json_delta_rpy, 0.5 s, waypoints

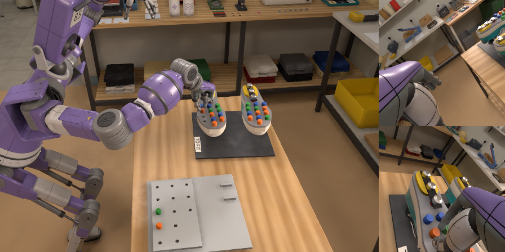R 637 -123 174, 0 0 -100, 75 67 1, 6, tips 15 33 123, 15 63 125, 7 45 63, -10 43 56. L 421 331 358, 0 0 -100, -100 0 0, 96, tips 15 12 123, 21 -106 124, 4 -106 125, -13 -107 122. Base. Camera 494 -1205 911, 7 79 -60, 100 -10 -1

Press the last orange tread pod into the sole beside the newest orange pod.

{"right": {"position": {"x": -52.0, "y": -117.9, "z": 2.3}, "grip": 0.23, "thumb": {"thumb_x": -0.2, "thumb_y": -12.2, "thumb_z": 1.2}, "index": {"index_x": -0.3, "index_y": 10.0, "index_z": 0.1}, "middle": {"middle_x": 0.0, "middle_y": -1.3, "middle_z": 11.2}, "ring": {"ring_x": 0.0, "ring_y": -2.2, "ring_z": 10.2}}, "left": {"position": {"x": 0.0, "y": -0.4, "z": -0.1}}}
